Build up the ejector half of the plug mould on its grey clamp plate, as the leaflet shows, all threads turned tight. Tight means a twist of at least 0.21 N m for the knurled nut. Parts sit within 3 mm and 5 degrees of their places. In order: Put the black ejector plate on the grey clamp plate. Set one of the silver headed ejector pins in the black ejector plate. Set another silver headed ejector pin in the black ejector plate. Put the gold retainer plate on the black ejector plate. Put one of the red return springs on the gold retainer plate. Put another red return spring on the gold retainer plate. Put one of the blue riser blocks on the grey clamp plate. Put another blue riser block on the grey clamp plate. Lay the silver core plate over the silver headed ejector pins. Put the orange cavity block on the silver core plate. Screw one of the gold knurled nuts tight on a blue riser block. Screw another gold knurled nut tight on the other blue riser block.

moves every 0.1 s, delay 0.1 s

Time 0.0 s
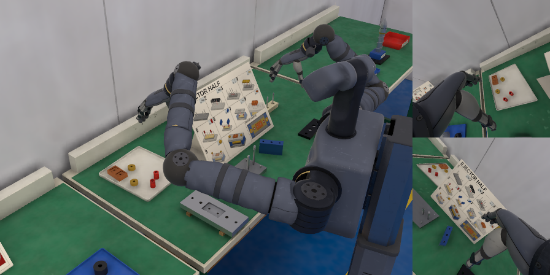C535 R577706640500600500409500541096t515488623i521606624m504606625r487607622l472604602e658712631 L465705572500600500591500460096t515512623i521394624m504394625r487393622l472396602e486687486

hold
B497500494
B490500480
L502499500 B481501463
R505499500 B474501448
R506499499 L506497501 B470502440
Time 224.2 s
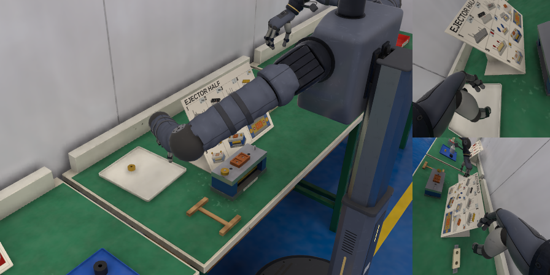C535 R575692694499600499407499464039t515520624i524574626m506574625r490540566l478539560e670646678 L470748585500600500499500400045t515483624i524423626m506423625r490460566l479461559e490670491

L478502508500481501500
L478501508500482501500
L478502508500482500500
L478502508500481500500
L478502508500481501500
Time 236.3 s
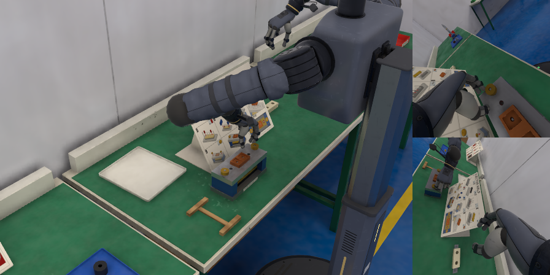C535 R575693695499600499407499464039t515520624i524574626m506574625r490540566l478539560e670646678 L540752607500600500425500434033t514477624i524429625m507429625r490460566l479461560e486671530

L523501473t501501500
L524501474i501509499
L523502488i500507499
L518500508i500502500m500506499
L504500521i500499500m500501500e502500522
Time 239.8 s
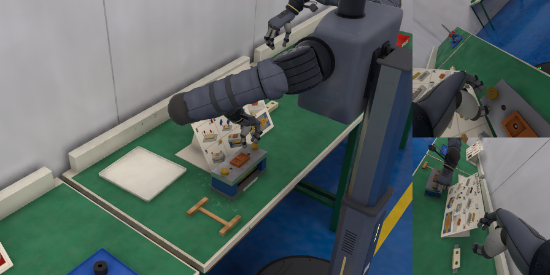C535 R575693695499600499407499464039t515520624i524574626m506574625r490540566l478539560e670646678 L541753609500600500425500434034t514478624i524429625m506429625r490460566l479461560e487671533

L513500475t501500500
L522501472
L524501473i501509499
L523501488i500507500
L518500508i500501500m500506499
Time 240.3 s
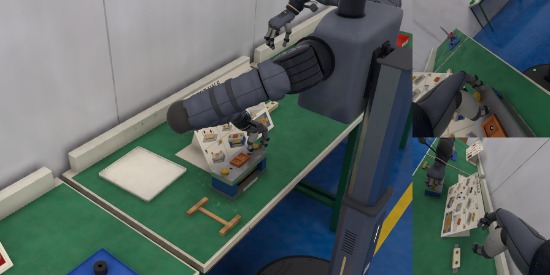C535 R575692695499600499407499464039t515520624i524574626m506574625r490540566l478539560e670646678 L549753598500600500425500434034t515477624i524429625m506426626r490460566l479461560e486673524

L504500521m500501500
L488501525
L480500526
L477499523t495498500
L478500508t494494499
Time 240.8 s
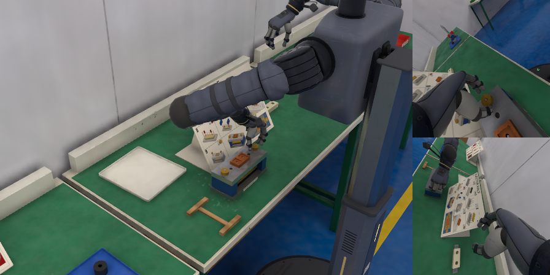C535 R575692694499600499407499464039t515520624i524574626m506574625r490540566l478539560e670646678 L546753608500600500425500434038t518482625i524429625m506429625r490460566l479461560e488673532

L481501489t498498500e493491487
L496500478t500499500
L513499475t501500500
L522501472
L524501473i501509499
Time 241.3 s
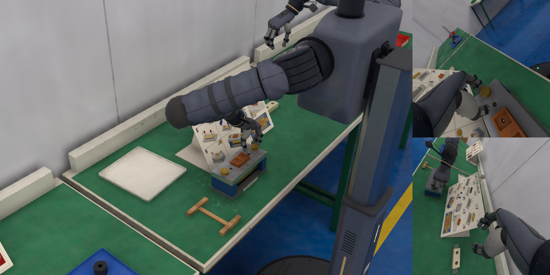C535 R574693695499600499407499464039t515520624i524574626m506574625r490540566l478539560e670646678 L544753603500600501425501434038t515477624i524422626m506427626r490460566l479461560e485671528

L523502488i500507500
L518501508i500501500m500506498
L504500521m500501499
L488500523m500500501
L484500511m500500501
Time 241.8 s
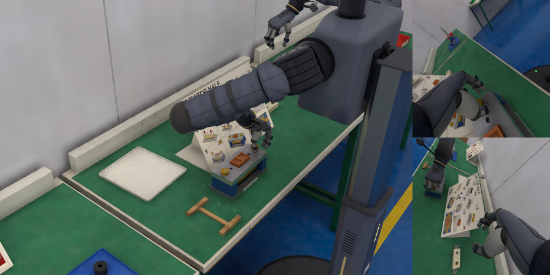C535 R575692694499600500407499464039t515520624i524574626m506574625r490540566l478539560e670646678 L551753603500600500425500434034t516478624i524430625m506429625r490460566l479461560e488675529

L487499499t496498500
L493500495t495497500
Lt498499500
L500500499t500499500
Lt501500500
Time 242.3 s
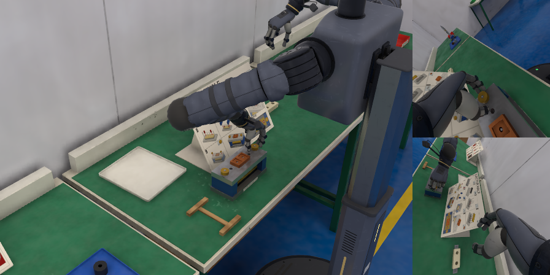C535 R574692694499600499407499464039t515520624i524574626m506574625r490540566l478539560e670646678 L546753603500600500425501434033t514478624i524429625m506429626r490460566l479461560e487673529

L501500501
L504500504
L506500508
L497500515
L487500519
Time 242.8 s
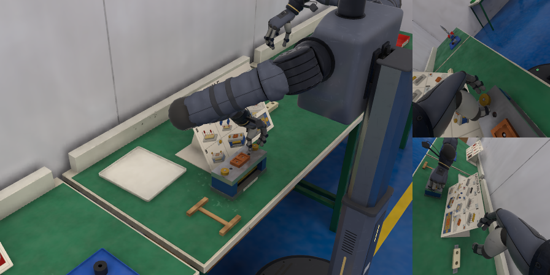C535 R575692694499600499407499464039t515520624i524574626m506574625r490540566l478539560e670646678 L548753606500600500425500434037t515481625i524429625m506429626r490460566l479461560e487674531

L480499508t499496499e495489503
L481500490t500499500
L495500478
L512500474
L522501472i500502500
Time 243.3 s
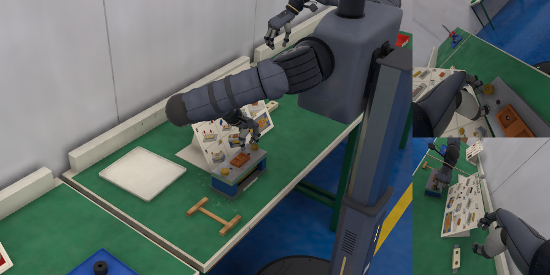C535 R574693695499600499407499464039t515520624i524574626m506574625r490540566l478539560e670646678 L541753605500600501425501433037t515478624i523423626m506429626r490460566l479461560e485670529

L524501474i501509499
L523501488i500507499
L518501508i500501500m500506498
L504500520m500501499
L488500525
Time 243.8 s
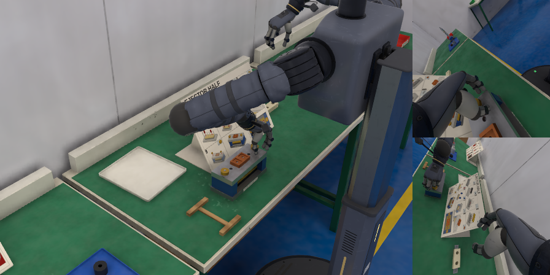C535 R575692694499600500407499464039t515520624i524574626m506574625r490540566l478539560e670646678 L552753600501600500425501434033t515478624i524430625m506429625r490460566l479461560e488675527

L480500526i500499500
L478499523
L478499508t495493499
L481500489t499497499
L496501478t500499500
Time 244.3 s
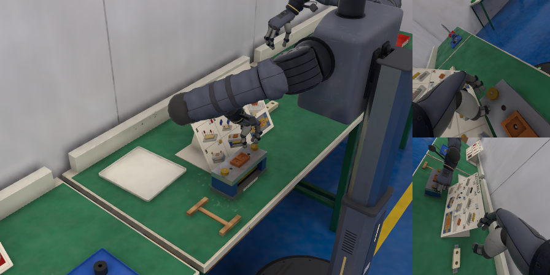C535 R575693695499600499407499464039t515520624i524574626m506574625r490540566l478539560e670646678 L541753609500600500425500434034t515477624i524429625m506429625r490460566l479461560e487672533

L513500475t500501500e498499486
L522501473e500503487
L523501474499501500500i501509499
L523502488i500507499
L518500508i500501500m500506499
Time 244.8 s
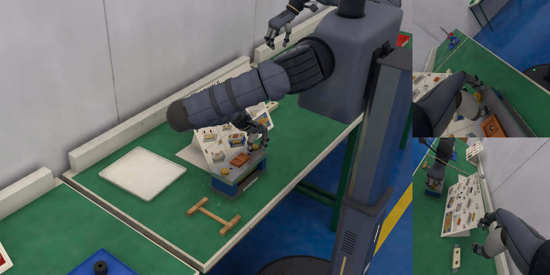C535 R575693695499600499407499464039t515520624i524574626m506574625r490540566l478539560e670646678 L549753598500600500425500434035t515478624i524429625m506427625r490460566l479461560e486672525

L504500521m500501500
L489501522
L484500511
L486500499500498501500
L493501494500485500500t496496500
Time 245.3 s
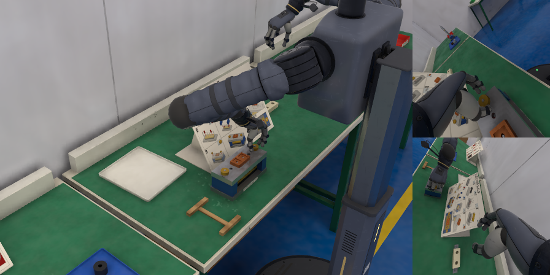C535 R575693695499600499407499464039t515520624i524574626m506574625r490540566l478539560e670646678 L547753605500600500425500434036t516480624i524429625m506429625r490460566l479461560e487673531

L499501496500471500500t499498500
L500500498500463500500
L500499500500456501500
L500500501501450501500t501500500
L499500501501448501500
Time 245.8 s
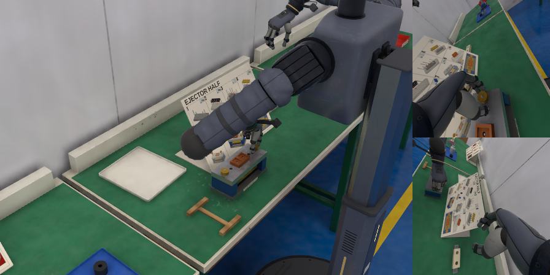C535 R575692694499600499407499464039t515520624i524574626m506574625r490540566l478539560e670646678 L547754603501600499479499402033t514477624i524429625m506429625r490460566l479461560e496688515

L499499500500448501500
L500499500500448501500e554537502
L501500500500448501500
L500500500500448501500e557528519
L501500500500454501500
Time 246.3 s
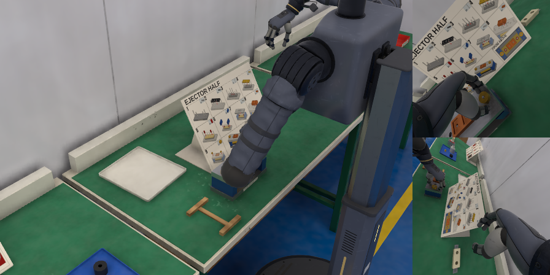C535 R575692694499600499407499464039t515520624i524574626m506574625r490540566l478539560e670646678 L546754603501600500569499427033t515477624i524429625m506429625r490460566l479461560e524709511

L501500500499474501500
L501500499499492501500
hold
hold
Lt500495500i500505500m500504500
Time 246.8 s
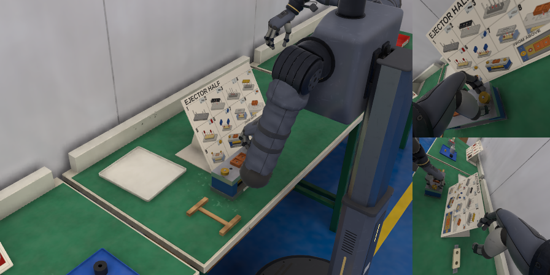C535 R574692694499600499407499464039t515520624i524574626m506574625r490540566l478539560e670646678 L546754603500600500589500454033t515477624i524429625m506429625r490460566l479461560e538715517

hold
Lt500495500i500505500m500504500
Lt500501500i500501500m500504500
Lt500501500m500504500
Lm500504501
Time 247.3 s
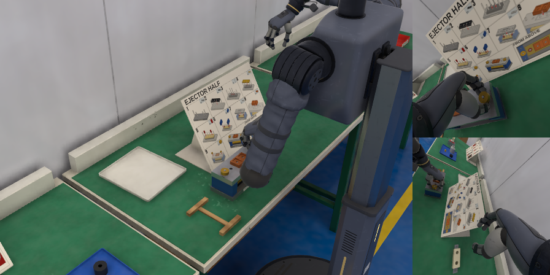C535 R575692694499600499407499464039t515520624i524574626m506574625r490540566l478539560e670646678 L546754603500600500589500454026t515475625i524433626m506435625r490460566l479461560e538715517

L500500500m500505500
Lt500493499i499504499m500502499
Lt501485496i499507498m500505497r500500498l500500497
Lt502478494i498510497m500508496r500500497l501500497
L500500500500504500500t502484496i499508498m500507497
L500500500500516500500r500500497l501499498e480493493
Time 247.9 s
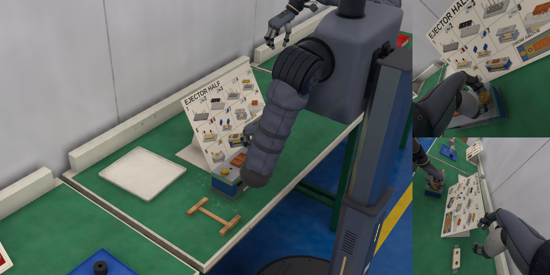C535 R575692694499600499407499464039t515520624i524574626m506574625r490540566l478539560e670646678 L546754603500600500588500453022t515473624i524434625m506437625r490460563l479461557e538715517

L499500500500528500500t501485496r500500497l500500498
L499500500500533500500l500500498
L500499500500533500500r500500497l500500498
L500499500500533500500t501482495i498510498m499508497l500499498e463480490
L500500500500534499500t501480494i498511497m499509496r500499497l500499498
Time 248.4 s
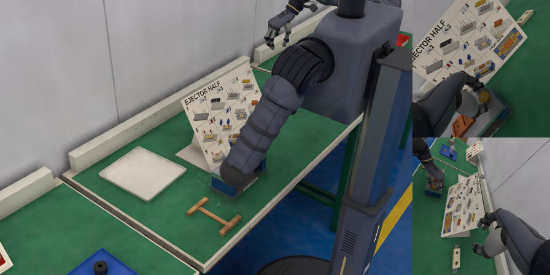C535 R575692694499600499407499464039t515520624i524574626m506574625r490540566l478539560e670646678 L546754603499600499552500415022t516472624i524434625m506437625r491460559l479460554e523709511

L500500500501533499500t501479493m499510496l500499498
L500500500501530499500i499512496l500499498
L500499500500522500500r499499499
L500499500500515500500t500482495i499511497m501508497
L500500500500496500500t500482494i498511497r499499499
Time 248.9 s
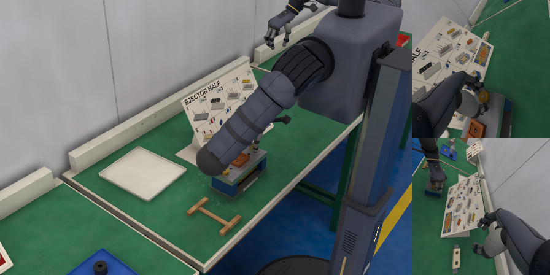C535 R574692694499600499407499464039t515520624i524574626m506574625r490540566l478539560e670646678 L546754604499600500503500400021t516472624i524434625m505437625r490459557l478458551e507698510

Lr500498499
Lt501481494i498510497
hold
hold
L500500500500514500500t502486496i498508498m499507497
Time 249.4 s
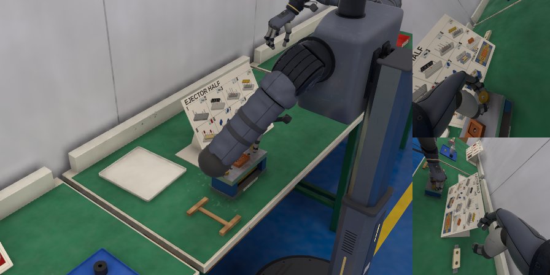C535 R575692694499600499407499464039t515520624i524574626m506574625r490540566l478539560e670646678 L546754604500600500509500400021t514472624i524435625m507437625r490457556l478458551e508699509

L500500500500528500500
L500500499500533500500
L501500499500533499500t501483495i499510497m500507497e468466522
L501500499499533499500t501481494i499511496m500509496
L501500499499534500500t501479493i498512496
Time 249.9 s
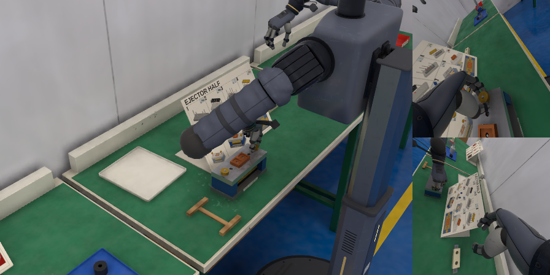C535 R574692694499600499407499464039t515520624i524574626m506574625r490540566l478539560e670646678 L546754604500600501458500409021t516472624i524434626m506437625r490457556l478458551e496687515

L501500499500534500500t500479493
L501500498499533499500e486467537
L500500498499533500500t498480493
L501500498499532500500
L502499497499520499500t497481494i499515496
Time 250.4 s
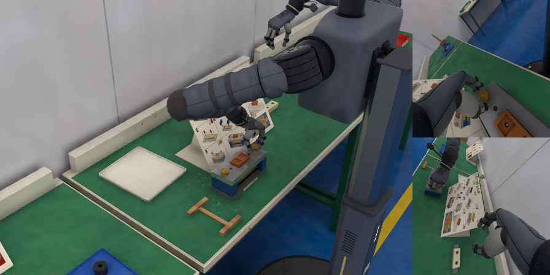C535 R575693695499600499407499464039t515520624i524574626m506574625r490540566l478539560e670646678 L546754605499600501413499451020t517470623i523432625m505439624r490457556l478458551e486669534

L502499496500508499500
hold
Lt497482494m501505498
Lt497486496i499512497m501504499
Lt499495499i500504499m500502499
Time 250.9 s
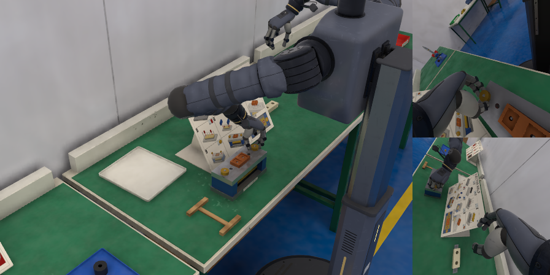C535 R575693695499600499407499464039t515520624i524574626m506574625r490540566l478539560e670646678 L546754605500600501408500461020t517470624i523432626m506439624r490457556l478458551e486669538

L502499495499500499500t500501500i500499500m499500500
L502499495499496499500t500502500i500498500m500498500
L502499495499489500500t500503500i500497500m500497500
L502500496499478500500t500504500i500496500m500496499e501512477
L503500497499468499500t499504500m501493499r500502504l501502502e510533458
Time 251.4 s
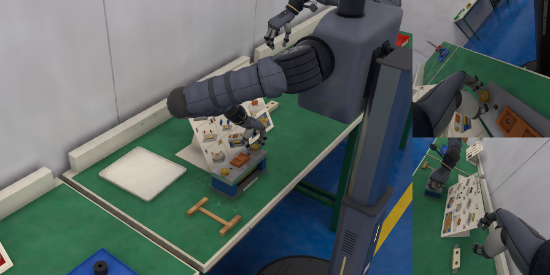C535 R574692695499600499407499464039t515520624i524574626m506574625r490540566l478539560e670646678 L546753604500600500413500450026t516473624i523429626m505435625r490457556l478458551e486668536

L502500497500461500500t499503500i500501500m501493500r500501503l500502505e520545449
L500499499500458501500m502494501r500502507l500501504
L498499501501470500500m501499501r500500504l500501503
L498499502501487500500t499501500r500500504l500500502
Lr500500502
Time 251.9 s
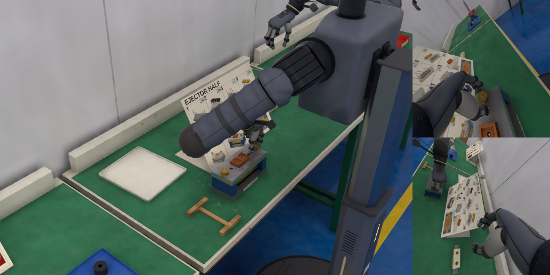C535 R575692694499600499407499464039t515520624i524574626m506574625r490540566l478539560e670646678 L546754603501600500456500410033t516477624i523429626m507428625r490459563l478461556e495686516

Lr500500502l501500502
Lt500499501i500504500m500503500r500501502l501500503
Lt500496501i500506500m500505500r500501502
Lt500496500i500507499m500505500l500500501
Lt500494500i500502500m500505500
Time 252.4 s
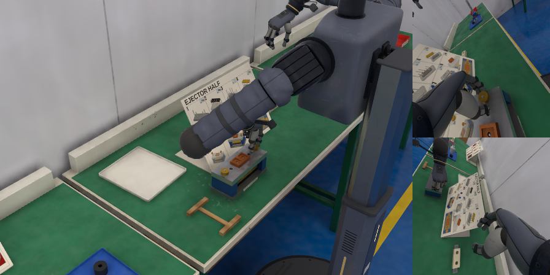C535 R575692694499600499407499464039t515520624i524574626m506574625r490540566l478539560e670646678 L546753604501600500457500410028t515475625i524432626m506432625r490460566l479461560e495687515

Lt500494500m500501500
Lt500497499i500504499m500502499
Lt501487496i499509497m499507497r500500498l500500498
Lt502480493i498513496m499511496r500500497l501500497
Lt502478493i498514496m499512496r500500497
Lt502482495i498512497m500509497r500500497l501499497
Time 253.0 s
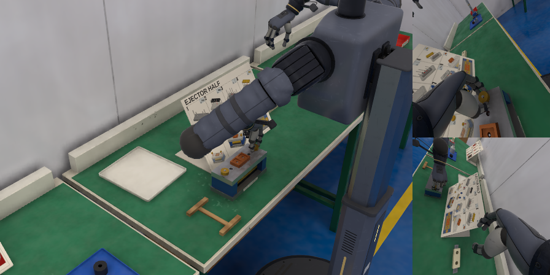C535 R575692694499600499407499464039t515520624i524574626m506574625r490540566l478539560e670646678 L546754604501600500457500410022t515471624i524434625m506435625r490460564l479461557e495687515

L500500500500501500500r500500497
L500500500500508500500r500500497l500500498
L500500500500518500500t503482494r500500497l500500498
L500500500500523500500
L500500499500524500500t500479493i499513496r500499497l500499498
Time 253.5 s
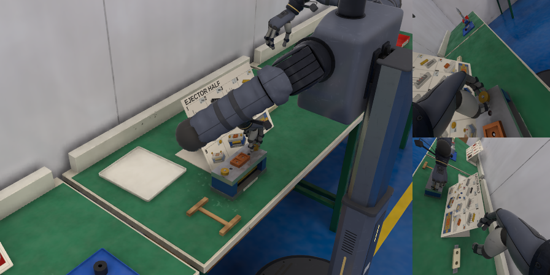C535 R575692694499600499407499464039t515520624i524574626m506574625r490540566l478539560e670646678 L546754604500600500442500419022t517472624i523434626m506436625r490460559l479460554e492683519

L500500499500524500500t498476492i499515495m500509496l500499498
L500499499500524500500t497474490i498517494m500510495
L501499499500525500500t496475490r499499499l500499499
L501499499500524500500t495476490
L501499498500517499500t493476490m501509496r499498499
